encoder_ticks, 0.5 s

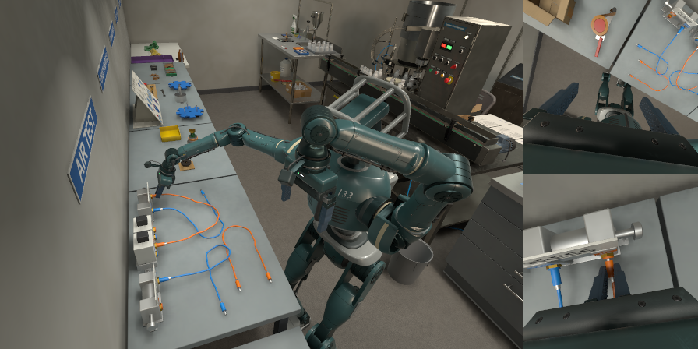R joints 89 76 -108 61 -81 49 0, 496 -651 54, 40 -13 -91, -28 -96 1, 12. L joints 160 17 -130 71 -28 107 -142, 389 142 502, 0 0 -100, 0 -100 0, 110. Torso joints 403. Base. Camera 777 482 952, -50 -64 -58, -81 59 5
3064,2911,820,2737,1125,2606,2044,12,3867,2246,571,2854,1733,3263,437,110,403,0,0,2048

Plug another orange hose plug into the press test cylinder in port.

3055,2897,824,2717,1131,2578,2040,0,3862,2241,571,2846,1733,3264,435,110,402,0,0,2049
